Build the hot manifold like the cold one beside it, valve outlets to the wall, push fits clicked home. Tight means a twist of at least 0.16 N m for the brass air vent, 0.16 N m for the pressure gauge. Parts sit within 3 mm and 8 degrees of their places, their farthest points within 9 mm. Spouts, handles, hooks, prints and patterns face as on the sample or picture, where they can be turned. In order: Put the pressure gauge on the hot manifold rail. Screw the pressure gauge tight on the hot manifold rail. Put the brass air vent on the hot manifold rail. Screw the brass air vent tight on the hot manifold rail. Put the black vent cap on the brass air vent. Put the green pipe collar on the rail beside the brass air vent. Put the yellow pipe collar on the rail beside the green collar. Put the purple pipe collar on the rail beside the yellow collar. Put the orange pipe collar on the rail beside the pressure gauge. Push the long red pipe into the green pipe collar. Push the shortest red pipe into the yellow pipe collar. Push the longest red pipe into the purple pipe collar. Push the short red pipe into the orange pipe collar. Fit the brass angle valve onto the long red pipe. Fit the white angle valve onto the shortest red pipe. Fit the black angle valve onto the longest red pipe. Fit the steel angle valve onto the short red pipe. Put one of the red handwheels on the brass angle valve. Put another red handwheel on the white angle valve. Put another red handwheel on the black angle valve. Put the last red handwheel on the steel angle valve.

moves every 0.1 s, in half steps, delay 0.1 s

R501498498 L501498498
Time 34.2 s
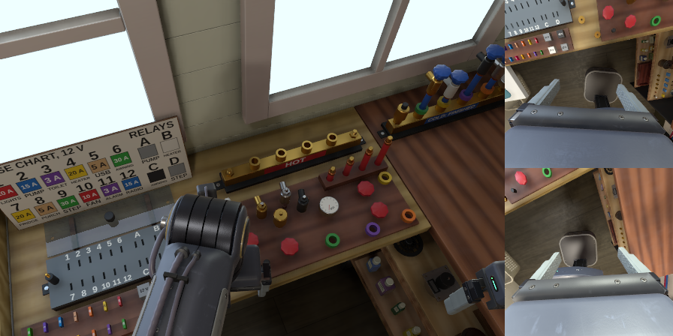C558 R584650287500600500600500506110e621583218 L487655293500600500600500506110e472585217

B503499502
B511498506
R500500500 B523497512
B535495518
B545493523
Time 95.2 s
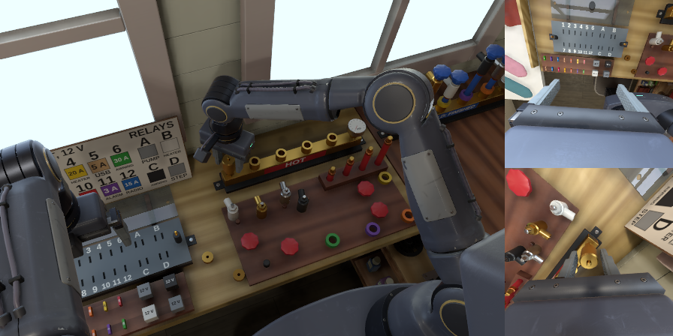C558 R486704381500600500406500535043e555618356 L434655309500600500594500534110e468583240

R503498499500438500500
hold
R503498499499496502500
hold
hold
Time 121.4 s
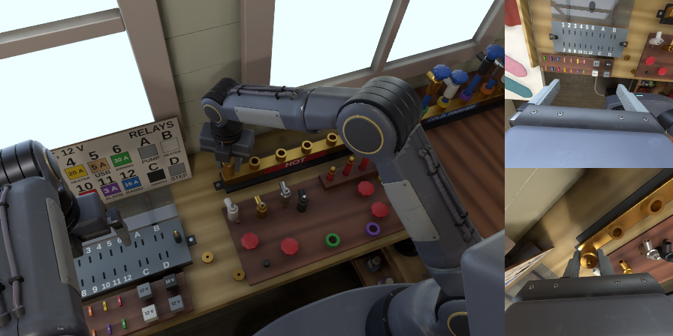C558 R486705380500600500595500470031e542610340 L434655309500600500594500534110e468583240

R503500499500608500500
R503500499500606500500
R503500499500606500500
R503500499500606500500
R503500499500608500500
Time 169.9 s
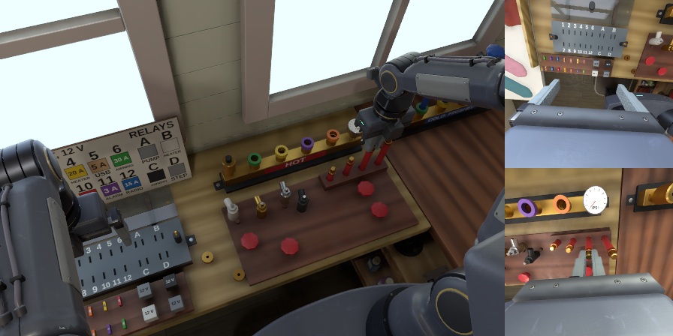C558 R569692387500600500594500534010e600588330 L434655309500600500594500534110e468583240

R484402498
R460420498
R428448499
R404476499
R396492498
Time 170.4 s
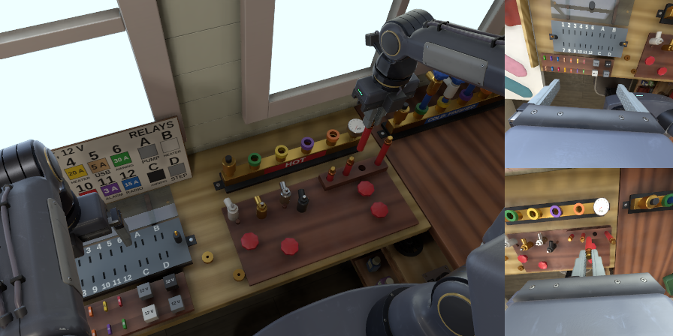C558 R560671387500600500594500534010e600585325 L434655309500600500594500534110e468583240

R396502498
R399508497
R397512496
R398512499
R398512499
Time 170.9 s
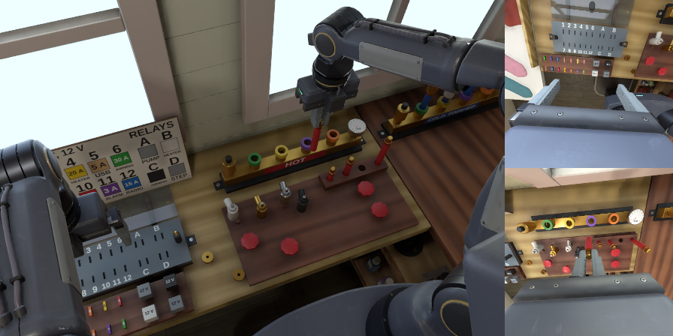C558 R532671386500600500594500534010e585589333 L434655309500600500594500534110e468583240

R399512497
R410514497
R420516498
R442516500
R464514500
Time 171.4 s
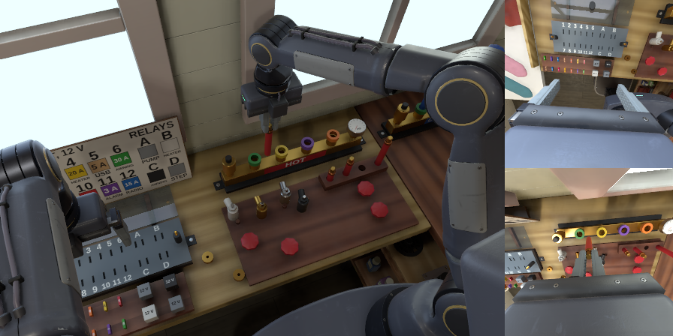C558 R506675386500600500594500534010e566596340 L434655309500600500594500534110e468583240

R484510498
R496504499
hold
hold
hold
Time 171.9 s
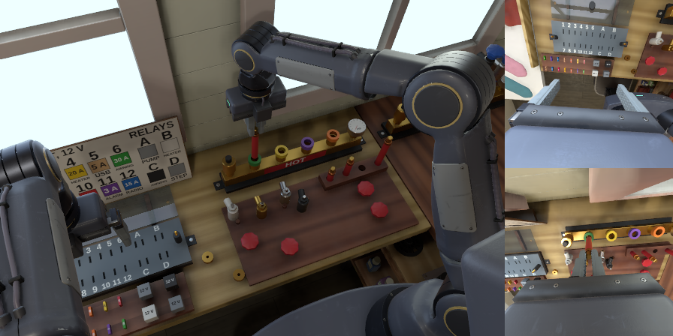C558 R501678386500600500594500534010e562599341 L434655309500600500594500534110e468583240

hold
R501498498
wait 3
R503508499e501506509
R503516499
R503522499
R503524497
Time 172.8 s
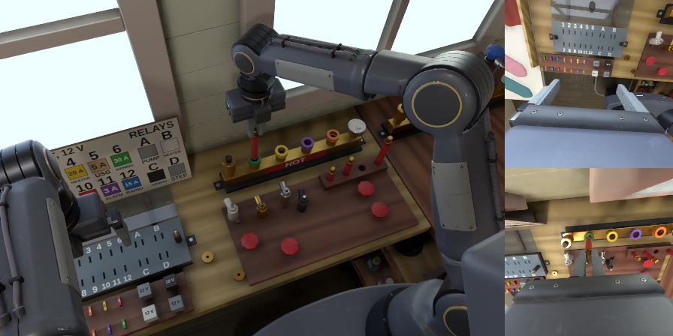C558 R501680386500600500594500534010e562599342 L434655309500600500594500534110e468583240

R503528497
R503530499
R501530498
R503522499
R503512499
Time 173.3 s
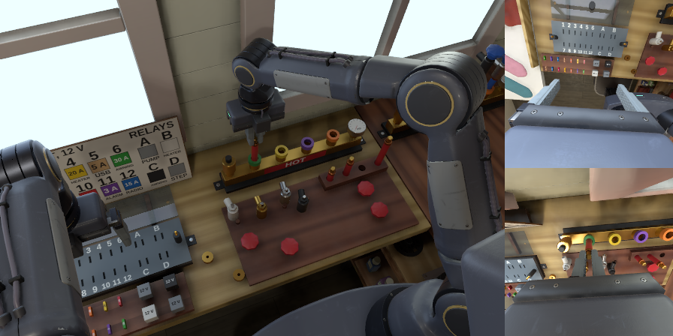C558 R501687386500600500594500534010e561601344 L434655309500600500594500534110e468583240

hold
hold
hold
R503514499498502499500
R503526497
R503536497497500497500
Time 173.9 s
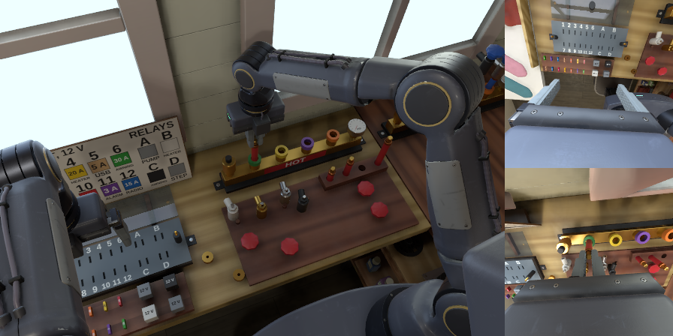C558 R501689386500600500594500534010e561602344 L434655309500600500594500534110e468583240

R506544496
R506544496
hold
R503532497
R503520497498500499500
R503508497500500500500
